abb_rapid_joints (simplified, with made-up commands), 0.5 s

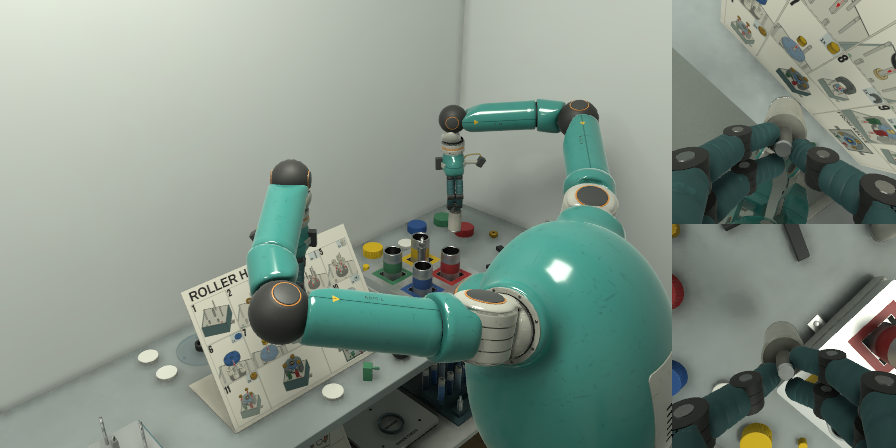R joints 110 91 -96 97 -71 88 80, 443 -403 187, -5 0 -100, -60 80 3, 3, tips 0 -10 145, 12 12 147, -12 8 145. L joints 99 76 -58 108 -72 105 -1, 421 248 267, 1 1 -100, 52 -85 0, 3, tips 0 11 145, 12 -11 147, -12 -6 145. Torso joints 471. Base. Camera -336 1043 979, 56 -69 -46, -78 -62 -4
T_ROB_R: MoveAbsJ [109.6,90.5,-95.5,96.9,-70.8,87.7,79.7], v10, fine, tool0;
T_ROB_R: g_MoveTo 3.4;
T_ROB_R: Set_thumb [0.0,-10.5,145.1];
T_ROB_R: Set_index [11.5,12.0,146.7];
T_ROB_R: Set_middle [-11.5,8.1,145.0];
T_ROB_L: MoveAbsJ [98.8,75.9,-58.1,107.7,-71.8,105.1,-0.6], v10, fine, tool0;
T_ROB_L: g_MoveTo 2.9;
T_ROB_L: Set_thumb [0.0,11.2,145.3];
T_ROB_L: Set_index [11.5,-11.0,146.6];
T_ROB_L: Set_middle [-11.5,-6.5,144.9];
Set_torso [470.6];
Set_base [0.0,0.0,0.0];

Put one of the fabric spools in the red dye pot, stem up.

T_ROB_R: MoveAbsJ [116.8,86.9,-93.5,110.9,-65.5,90.3,85.4], v300, fine, tool0;
T_ROB_R: g_MoveTo 0.0;
T_ROB_R: Set_thumb [0.0,-6.4,143.8];
T_ROB_R: Set_index [11.5,7.0,144.8];
T_ROB_R: Set_middle [-11.5,7.8,144.9];
T_ROB_L: g_MoveTo 0.0;
T_ROB_L: Set_thumb [0.0,7.0,143.2];
T_ROB_L: Set_index [11.5,-3.4,143.7];
T_ROB_L: Set_middle [-11.5,-7.2,144.5];
Set_base [0.1,0.0,0.0];
